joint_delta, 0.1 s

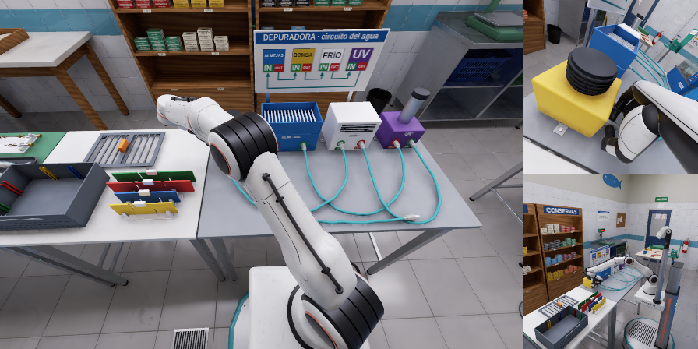R joints -38 48 67 -66 104 106, 653 284 37, 14 -1 -99, 1 -100 1, 2, tips 25 50 155, 26 82 157, 9 64 89, -15 61 80, -31 59 73. Torso joints 478. Base. Head -2 52. Camera 17 155 688, 61 -2 -79, -3 -100 0

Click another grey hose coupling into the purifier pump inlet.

R487475552490445589498t504523488i505476484m500500500r500500500l500500500 B500500500 E500500
